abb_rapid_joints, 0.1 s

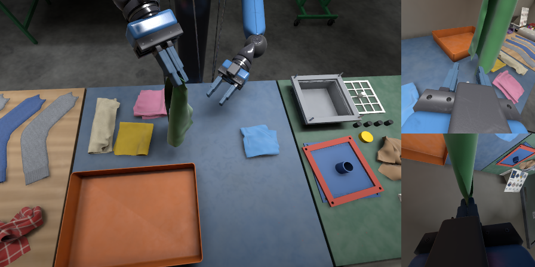R joints -18 -5 135 16 -76 160, 483 -19 392, 66 50 -56, -64 76 -7, 6. L joints 2 -31 107 78 -39 -90, 389 90 192, 75 -59 -31, -62 -78 0, 43. Torso joints 841. Base. Camera 738 10 704, -39 5 -92, 0 100 6
T_ROB_R: MoveAbsJ [-18.2,-5.4,135.5,16.2,-75.9,160.1], vmax, fine, tool0;
T_ROB_R: g_MoveTo 6.0;
T_ROB_L: MoveAbsJ [2.3,-31.2,107.1,78.4,-39.1,-90.3], vmax, fine, tool0;
T_ROB_L: g_MoveTo 43.1;
Set_torso [840.7];
Set_base [0.0,0.0,0.0];

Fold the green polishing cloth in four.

T_ROB_R: MoveAbsJ [-19.8,-5.7,135.8,13.1,-75.1,162.9], vmax, fine, tool0;
T_ROB_R: g_MoveTo 5.2;
T_ROB_L: MoveAbsJ [-0.5,-32.1,107.5,79.1,-34.9,-89.8], vmax, fine, tool0;
